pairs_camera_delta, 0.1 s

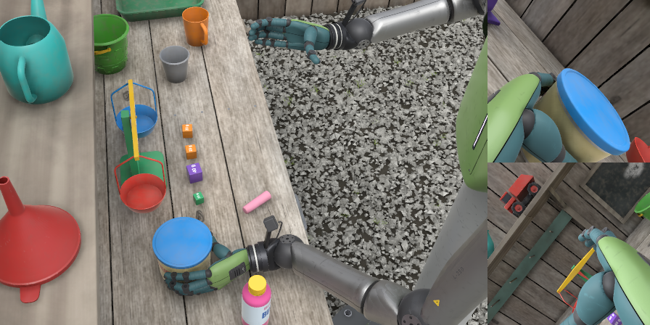R 83 -257 1311, -54 58 -61, -83 -49 27, 96, tips 15 -36 106, 21 130 107, 4 130 108, -13 131 105, -31 124 84. L -125 196 1257, -88 -26 39, 46 -64 62, 96, tips 15 24 117, 21 -112 121, 4 -113 121, -13 -114 117, -28 -111 98. Camera 1129, 1 -66 -75

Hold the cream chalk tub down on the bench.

R: position x=+0 y=+0 z=+0 thumb thumb_x=-1 thumb_y=+0 thumb_z=+0 index index_x=+0 index_y=+0 index_z=+0 middle middle_x=+0 middle_y=+0 middle_z=+0 ring ring_x=+0 ring_y=+0 ring_z=+0 little little_x=+0 little_y=+1 little_z=-1 | L: position x=-1 y=+0 z=+0 rotation rx=+0.0 ry=+0.0 rz=+0.0 thumb thumb_x=+0 thumb_y=-7 thumb_z=+3 index index_x=+0 index_y=+2 index_z=+1 middle middle_x=+0 middle_y=+1 middle_z=+0 ring ring_x=+0 ring_y=+0 ring_z=+0 little little_x=+0 little_y=+0 little_z=+0
